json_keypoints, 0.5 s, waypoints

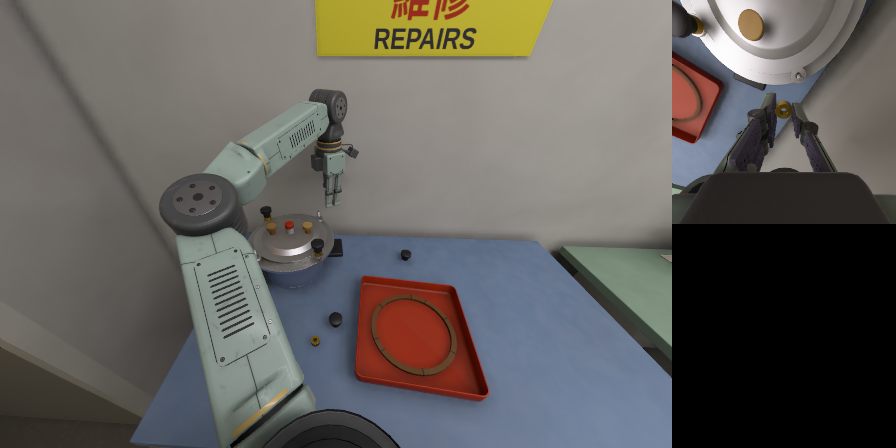R 817 -14 213, 0 -1 -100, 91 41 0, 19. Base. Camera 242 -4 561, 79 -4 -61, -5 -100 0
{"arm": {"points": [817.1, -13.6, 333.3, 799.0, -22.5, 213.4, 834.7, -6.3, 213.2]}, "base": [0.0, 0.0, 0.000]}

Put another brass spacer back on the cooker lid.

{"arm": {"points": [826.4, 22.9, 314.1, 814.3, 11.0, 194.2, 837.6, 34.5, 194.1]}, "base": [-0.5, -0.1, 0.000]}
